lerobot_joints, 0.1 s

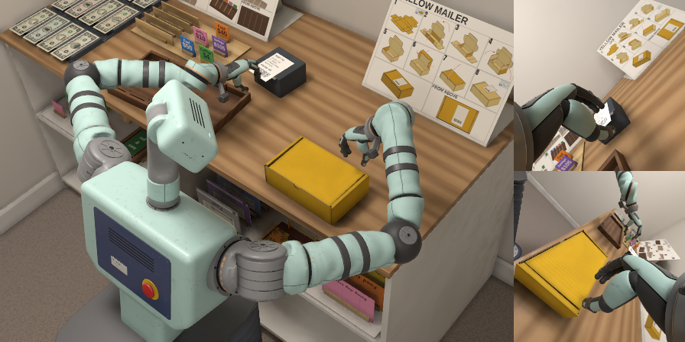R joints 76 48 -37 83 128 -100 -10, 572 -119 938, 0 0 -100, 5 100 0, 39, tips 13 14 105, 17 65 105, 4 66 105. L joints 78 83 -70 110 41 -44 86, 642 285 935, 45 -6 -89, -88 11 -45, 36, tips 13 -16 104, 18 -64 106, 4 -66 105. Torso joints 166. Base. Camera -467 -837 2230, 48 49 -72, 65 -75 -8
{"right_j1.pos": 75.9, "right_j2.pos": 47.6, "right_j3.pos": -37.1, "right_j4.pos": 83.1, "right_j5.pos": 128.2, "right_j6.pos": -100.1, "right_j7.pos": -10.3, "right_grip.pos": 49, "right_thumb_x.pos": 12.8, "right_thumb_y.pos": 13.6, "right_thumb_z.pos": 104.8, "right_index_x.pos": 17.5, "right_index_y.pos": 65.1, "right_index_z.pos": 105.3, "right_middle_x.pos": 3.5, "right_middle_y.pos": 65.5, "right_middle_z.pos": 105.3, "left_j1.pos": 77.8, "left_j2.pos": 83.2, "left_j3.pos": -70.0, "left_j4.pos": 109.7, "left_j5.pos": 41.1, "left_j6.pos": -44.4, "left_j7.pos": 86.2, "left_grip.pos": 45, "left_thumb_x.pos": 12.9, "left_thumb_y.pos": -15.8, "left_thumb_z.pos": 104.3, "left_index_x.pos": 17.6, "left_index_y.pos": -63.7, "left_index_z.pos": 105.9, "left_middle_x.pos": 3.8, "left_middle_y.pos": -65.5, "left_middle_z.pos": 105.2, "t1.pos": 166.5, "forward.pos": 0.0, "left.pos": 0.0, "turn_left.pos": 0.0}

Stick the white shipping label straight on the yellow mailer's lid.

{"right_j1.pos": 76.5, "right_j2.pos": 48.3, "right_j3.pos": -38.2, "right_j4.pos": 83.2, "right_j5.pos": 128.7, "right_j6.pos": -99.1, "right_j7.pos": -10.7, "right_grip.pos": 50, "right_thumb_x.pos": 13.0, "right_thumb_y.pos": 12.6, "right_thumb_z.pos": 105.0, "right_index_x.pos": 17.5, "right_index_y.pos": 65.7, "right_index_z.pos": 105.4, "right_middle_x.pos": 3.5, "right_middle_y.pos": 65.8, "right_middle_z.pos": 105.4, "left_j1.pos": 69.4, "left_j2.pos": 83.5, "left_j3.pos": -64.7, "left_j4.pos": 102.8, "left_j5.pos": 24.9, "left_j6.pos": -32.4, "left_j7.pos": 89.8, "left_grip.pos": 39, "left_thumb_x.pos": 12.9, "left_thumb_y.pos": -17.8, "left_thumb_z.pos": 104.2, "left_index_x.pos": 17.6, "left_index_y.pos": -60.5, "left_index_z.pos": 104.6, "left_middle_x.pos": 3.7, "left_middle_y.pos": -61.9, "left_middle_z.pos": 105.1, "t1.pos": 165.7, "forward.pos": 0.0, "left.pos": 0.1, "turn_left.pos": 0.0}
